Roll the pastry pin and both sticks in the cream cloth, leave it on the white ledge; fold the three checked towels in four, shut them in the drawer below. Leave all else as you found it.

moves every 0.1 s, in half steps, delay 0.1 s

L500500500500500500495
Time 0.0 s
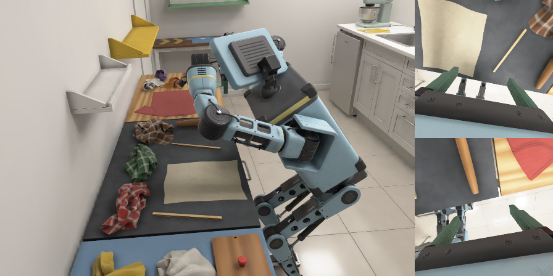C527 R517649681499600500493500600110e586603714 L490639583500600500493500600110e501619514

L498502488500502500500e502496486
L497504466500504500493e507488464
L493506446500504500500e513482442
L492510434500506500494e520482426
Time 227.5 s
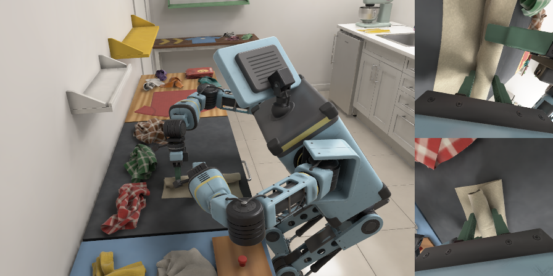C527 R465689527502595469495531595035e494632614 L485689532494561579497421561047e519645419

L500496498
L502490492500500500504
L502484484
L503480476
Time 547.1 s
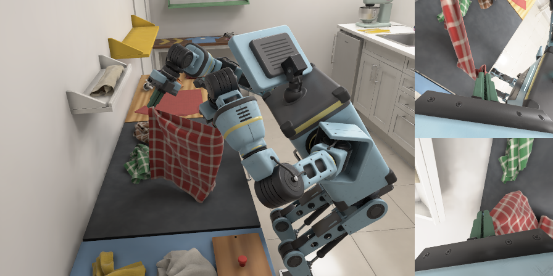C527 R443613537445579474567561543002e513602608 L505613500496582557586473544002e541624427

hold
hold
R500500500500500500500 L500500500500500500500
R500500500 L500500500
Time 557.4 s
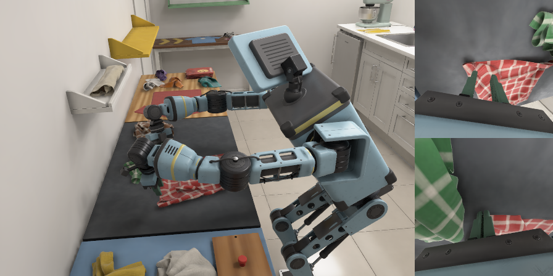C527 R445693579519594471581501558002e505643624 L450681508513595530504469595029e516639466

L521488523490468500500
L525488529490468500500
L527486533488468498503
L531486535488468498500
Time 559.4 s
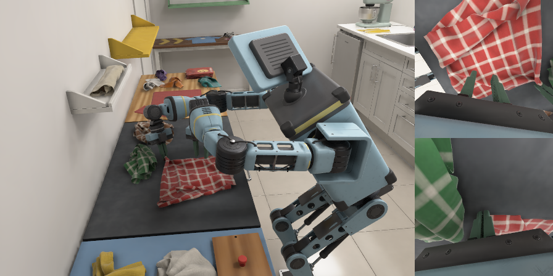C527 R445693579519594471581501558002e505643624 L490676558500600500407500537032e513632485

L546524575500466500500
L544522573500466500500
L540522567500466500500
L535522559502466500500
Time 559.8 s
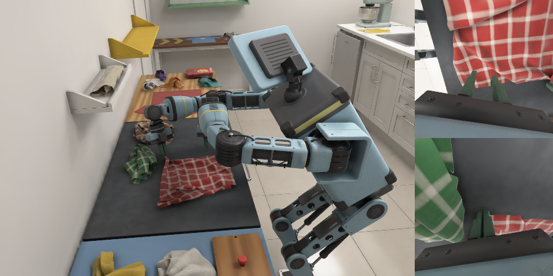C527 R445693579519594471581501558002e505643624 L501681574500600500401500512032e514634499

L531518551502468500500
L523514541500468500500
L517512530500468500500
L510508514500480500500
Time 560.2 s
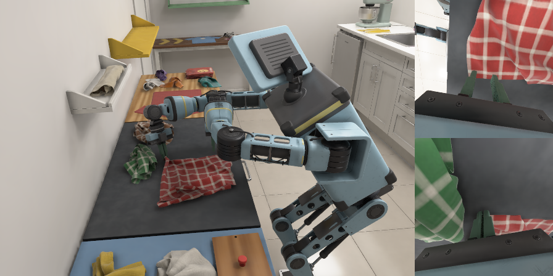C527 R445693579519594471581501558002e505643624 L507685584499600500401499486032e516636508

L502502504
hold
hold
L502516504502498500500
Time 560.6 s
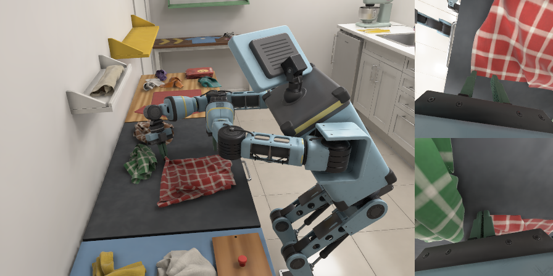C527 R445693579519594471581501558002e505643624 L508686585499600500402499480032e516636508

L502534508502496500500
L502538510500494498500
L502534510500494498500
L502520506
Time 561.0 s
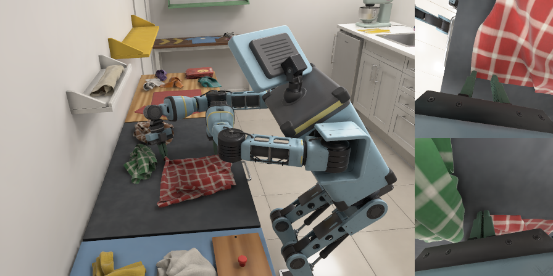C527 R445693579519594471581501558002e505643624 L508693587500600500403500476032e516640510

hold
L500500500
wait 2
L500504500
L502506500
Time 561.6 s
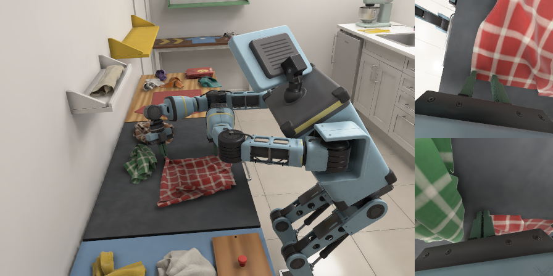C527 R445693579519594471581501558002e505643624 L508694588500600501403500476032e516641510

L500506500
L500506500
L500508500
L500508500
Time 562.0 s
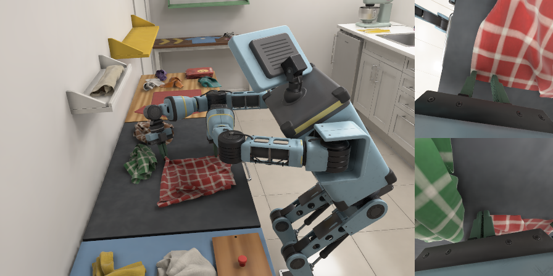C527 R445692579519594471581501558002e505643624 L508695588500600501403500476032e516641510

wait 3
L500508500500500500497
hold
L500508498500500500497
hold
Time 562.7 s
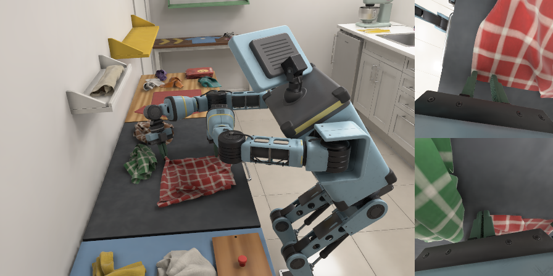C527 R445693579519594471581501558002e505643624 L508695588500600501403500476027e516641510

L500508498500500500497
hold
hold
hold
L500506498498500500495
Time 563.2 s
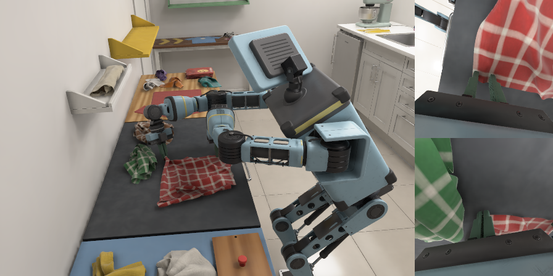C527 R445693579519594471581501558002e505643624 L508695588500600501403500476024e516641510

hold
L500508500
L500508500500500500500
L500508500500500500495
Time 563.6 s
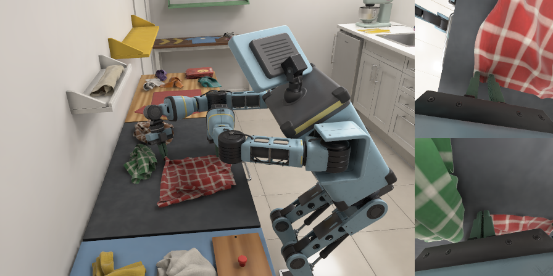C527 R445692579519594471581501558002e505643624 L508695588500600500403500476019e516641510

hold
hold
hold
L498508498500500500495
hold
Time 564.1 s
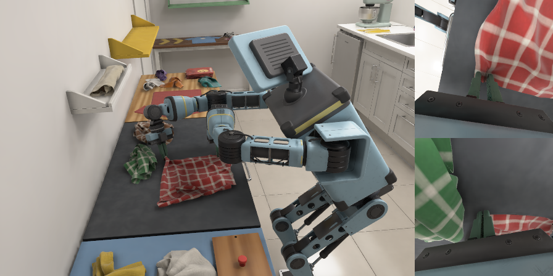C527 R445692579519594471581501558002e505643624 L508695588500600501403500476009e516641510

hold
hold
L500508500500500500497
hold
L500508500500500500504
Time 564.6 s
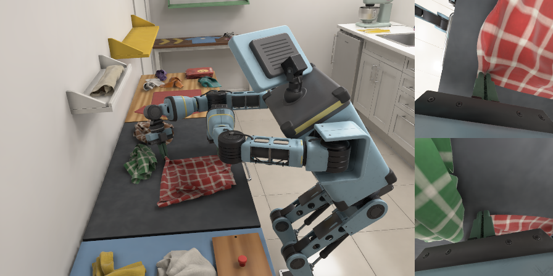C527 R445693579519594471581501558002e505643624 L508695588500600501403500476004e516641510

hold
L500506498500500500495
hold
L500508500
hold
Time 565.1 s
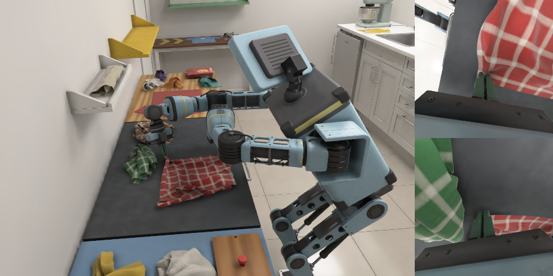C527 R445692579519594471581501558002e505643624 L508695588500600501403500476002e516641510

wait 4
R500490498496506500500 L498496496502502502500
R500478496494512500500 L498482492506504506500
R498468494494514502500 L498466488510506508500
R500462492496514502500 L498456486510506506500
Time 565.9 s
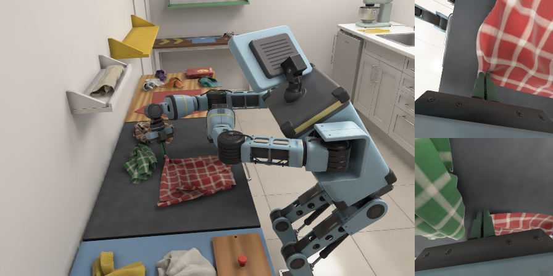C527 R445689578517593467585503553002e506642627 L508693587497600504402498478002e515639505

R500456492496514502500 L498452482508506506500
R500454494494514502500 L499448478508506506500
R500452492494514500500 L499448476508506506500
R500452492494514500500 L499448476508506508500
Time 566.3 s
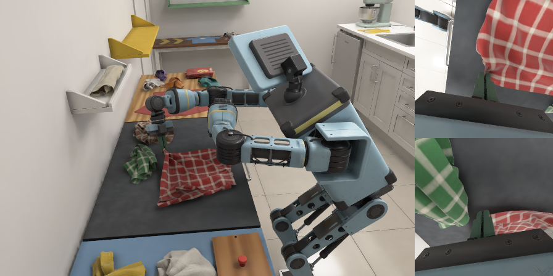C527 R445679576512592462590506544002e506639631 L508681582492599511402494482002e514634497

R500454490494514502500 L499450472510508510500
R500454490492514504500 L497450470510512510500
R500452488492514504500e506482518 L497450466508514512500
R500450488490514502500e506478516 L497450460508514512500
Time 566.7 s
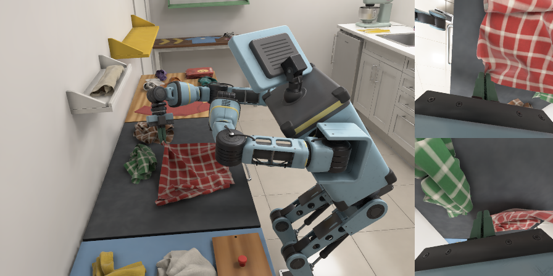C527 R445669574506590457594510533002e507636635 L507670576486597519401488489002e514629487

R502450486490514502500 L499448456508512512500
R502450486492514502500 L499448452508512512500
R500448488492514504500 L497446450508514512500
R502448486492514504500 L497446450508514512500
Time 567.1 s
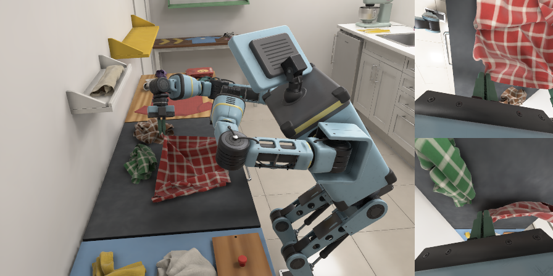C527 R445657571500587450597513523002e508632637 L507659566479594527402478498002e516625473

R502448486492514502500 L499446450508512512500
R502446486492514502500 L499446450508512512500
R502444486490514504500 L499444450508512512500
R504446488490514504500 L499444452508512512500
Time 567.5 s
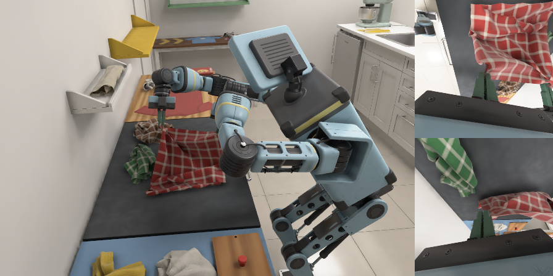C527 R446645568493583445598516511002e509628638 L506646555473589536405469506002e520623460

R504446490492514502500 L499446456508514512500
R504446490492514502500 L501446460508514512500
R506446490492514504500e510472512 L503444462508512512500
R510444494492514504500 L503442464506512512500
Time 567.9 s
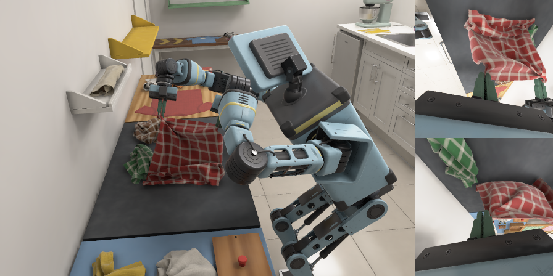C527 R447632566484579441598519498002e510623640 L506632544468583545410459513002e525622449

R516440494492514502500 L507440466502512512500
R522440495492514502500 L513440466502510512500
R530432497494514504500 L519434466502510512500
R536430497494514502500 L523432467502510512500
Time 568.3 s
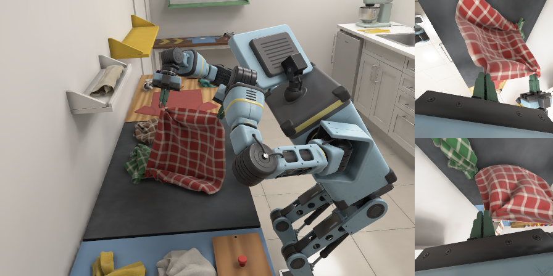C527 R451620565477575439597520488002e513617643 L508620537465580549415451519002e529618443

R540430495492512502500 L525430469500510512500
R544432497492512502500e520466516 L527432469500512512500
R546434499492514502500 L529434471502512512500e524474485
R546434497492514502500 L529434473502510512500
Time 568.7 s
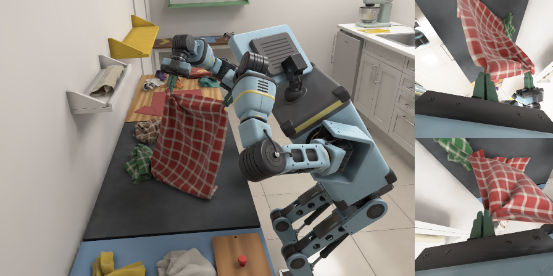C527 R461605564470572437595520477002e517610646 L514605530463576553422443526002e534612440

R544436497494514502500 L529438475502510514500
R540444499494512502500 L527446479502510512500
R532456501494510502500 L520458485502510510500
R524470499496508502500e524468515 L514470488500508508500
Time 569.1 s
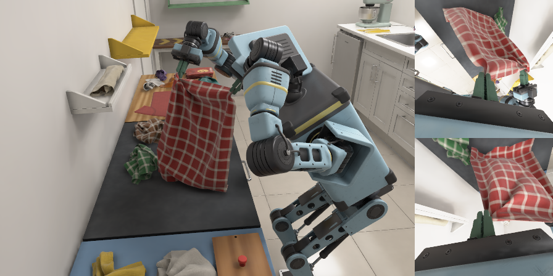C527 R471591564463568437592520467002e520604648 L520592525460571557430436531002e537608438

R520474498496508502500e551438527 L510476490500506508500
R520474502494510504500e573418532 L512476492502508510500
R514476506494510502500e571432526 L514476492502510510500
R506484506496508502500e542460511 L508482494500506508500
